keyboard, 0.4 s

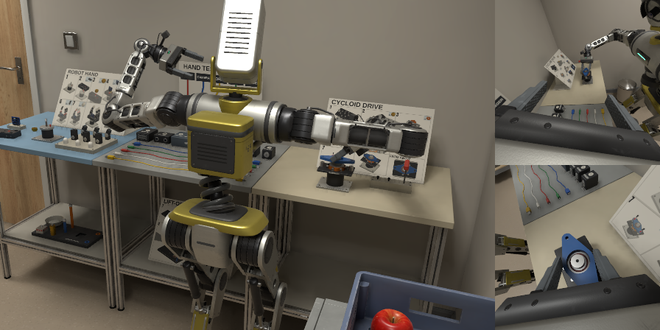R 355 587 1703, -57 71 42, 59 0 81, 58. L -187 299 1843, 95 28 -16, -27 43 -86, 110. Base. Camera 704, 1 35 94, 100 -3 0

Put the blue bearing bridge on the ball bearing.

R> a1 f2 s1 x10
